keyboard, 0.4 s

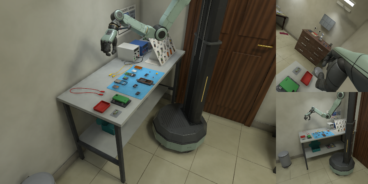R -184 516 1124, -5 99 -16, -40 -17 -90, 12, tips 22 34 129, 24 79 131, 8 52 89, -14 48 79. Base. Camera 1668, -1 59 81, 100 1 0

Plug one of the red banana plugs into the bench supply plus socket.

> a60 r11 w40 i3 q7 l5
